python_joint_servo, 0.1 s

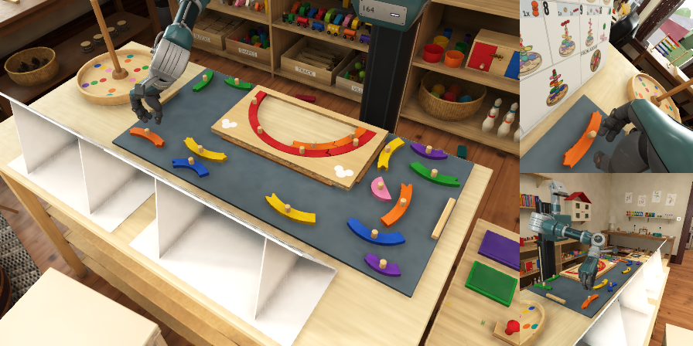R joints 97 40 -112 66 67 -88 110, 656 -371 79, 0 1 -100, 12 -99 -1, 20, tips 15 29 124, 23 65 125, 6 64 125, -10 40 66, -21 39 59. Torso joints 581. Base. Camera 1186 395 780, -54 -42 -73, -57 82 -6
arm.servo_j([1.695, 0.704, -1.953, 1.144, 1.174, -1.541, 1.928])
arm.gripper.move(0.020)
arm.move_thumb(0.015, 0.029, 0.124)
arm.move_index(0.023, 0.065, 0.125)
arm.move_middle(0.006, 0.064, 0.125)
arm.move_ring(-0.010, 0.040, 0.066)
arm.move_little(-0.021, 0.039, 0.059)
torso.move(0.581)
base.move(0.000, 0.000, 0.000)

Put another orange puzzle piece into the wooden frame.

arm.servo_j([1.636, 0.651, -1.943, 0.983, 1.183, -1.537, 1.947])
arm.move_little(-0.022, 0.039, 0.059)
